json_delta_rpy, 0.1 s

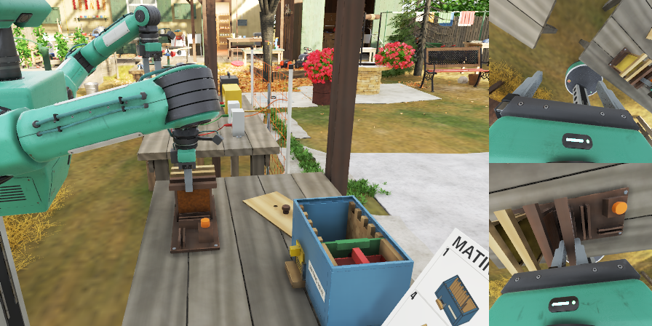R 465 31 123, 0 1 -100, -8 -100 -1, 17. L 382 462 381, 0 0 -100, 34 -94 0, 110. Base. Camera 410 -1004 576, 20 92 -35, 98 -21 -1

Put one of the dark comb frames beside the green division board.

{"right": {"position": {"x": 0.1, "y": 0.1, "z": 14.0}, "grip": 0.00}}
